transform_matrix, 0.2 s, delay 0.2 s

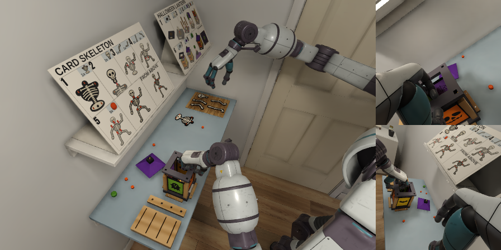R 727 89 423, -1 0 -100, 28 96 0, 45, tips 21 25 153, 30 90 155, 6 91 154. L 548 400 165, 4 3 -100, -88 -47 -5, 11, tips 24 -36 133, 26 -78 135, 8 -56 78. Base. Camera 161 769 958, 55 -48 -69, -63 -77 3
right matrix: -0.960 0.281 -0.010 0.727 0.281 0.960 0.000 0.089 0.010 -0.003 -1.000 0.423; gripper: 0.045; thumb: 0.021 0.025 0.153; index: 0.030 0.090 0.155; middle: 0.006 0.091 0.154
left matrix: 0.473 -0.880 0.043 0.548 -0.881 -0.472 0.032 0.400 -0.008 -0.053 -0.999 0.165; gripper: 0.011; thumb: 0.024 -0.036 0.133; index: 0.026 -0.078 0.135; middle: 0.008 -0.056 0.078
base: 0.000 0.000 0.000

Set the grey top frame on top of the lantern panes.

right matrix: -0.960 0.281 -0.011 0.727 0.281 0.960 -0.001 0.088 0.010 -0.004 -1.000 0.422; middle: 0.006 0.090 0.154
left matrix: 0.474 -0.880 0.040 0.547 -0.880 -0.473 0.034 0.402 -0.011 -0.051 -0.999 0.162; gripper: 0.000; thumb: 0.025 -0.041 0.132; index: 0.027 -0.071 0.133
